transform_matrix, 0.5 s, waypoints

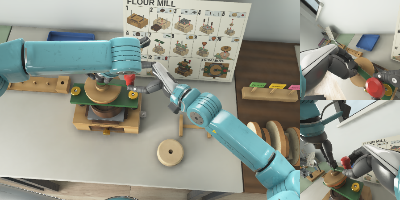R 474 -63 254, 0 91 -42, 97 11 24, 24, tips 16 27 125, 23 66 126, 6 65 126. L 474 25 261, 1 0 -100, -40 -92 0, 24, tips 15 -27 124, 23 -67 125, 6 -65 124. Base. Camera 111 -128 918, 42 1 -91, 6 -100 2
right matrix: -0.261 0.965 -0.002 0.474 0.405 0.111 0.907 -0.063 0.876 0.236 -0.420 0.254; gripper: 0.024; thumb: 0.016 0.027 0.125; index: 0.023 0.066 0.126; middle: 0.006 0.065 0.126
left matrix: 0.915 -0.403 0.007 0.474 -0.403 -0.915 -0.002 0.025 0.007 -0.001 -1.000 0.261; gripper: 0.024; thumb: 0.015 -0.027 0.124; index: 0.023 -0.067 0.125; middle: 0.006 -0.065 0.124
base: 0.000 0.000 0.000

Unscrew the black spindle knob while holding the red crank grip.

right matrix: -0.261 0.965 -0.001 0.474 0.405 0.111 0.907 -0.064 0.876 0.236 -0.420 0.255; gripper: 0.021; thumb: 0.015 0.029 0.124; index: 0.024 0.063 0.125
left matrix: 0.560 -0.829 0.000 0.475 -0.829 -0.560 0.002 0.025 -0.002 -0.001 -1.000 0.260; gripper: 0.032; thumb: 0.014 -0.022 0.124; index: 0.024 -0.073 0.125; middle: 0.006 -0.071 0.124
